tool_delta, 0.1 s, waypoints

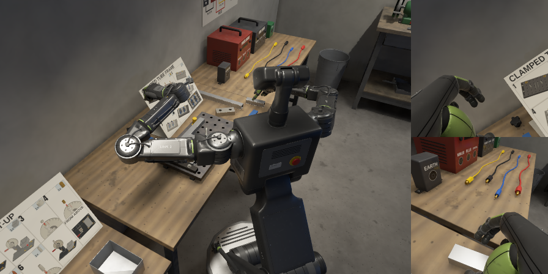R 309 1011 1560, -45 87 18, 37 0 93, 50, tips 15 14 124, 24 80 126, 6 80 125, -10 40 66, -22 39 59. L -226 762 1135, -31 88 35, 75 45 -48, 50, tips 15 -14 124, 24 -79 125, 6 -79 125, -10 -40 66, -22 -39 60. Base. Camera 1892, 0 65 76, 100 -1 0

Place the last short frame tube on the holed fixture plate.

R496499502500499500494t500505500i500495500m501495500r500501499l500500499 L500499499500500500501i500499500m500500500r500500500l500500500 B500501500
